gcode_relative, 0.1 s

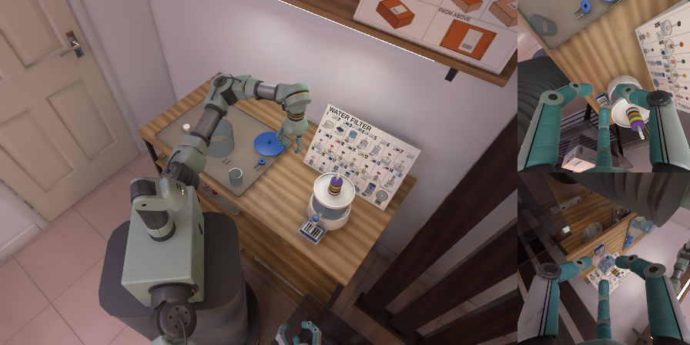R 355 -250 298, -1 77 -64, -1 64 77, 40, tips 0 -28 147, 24 14 147, -24 14 147. L 444 391 308, 1 -1 -100, 70 71 0, 41, tips 0 28 146, 25 -14 146, -25 -14 147. Base. Camera 254 -421 1268, 4 59 -81, 100 -9 -2

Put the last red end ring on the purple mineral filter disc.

T2 G91 G1 X-17.8 Y15.6 Z-6.2 A0.0 B0.0 C0.0 S39.5
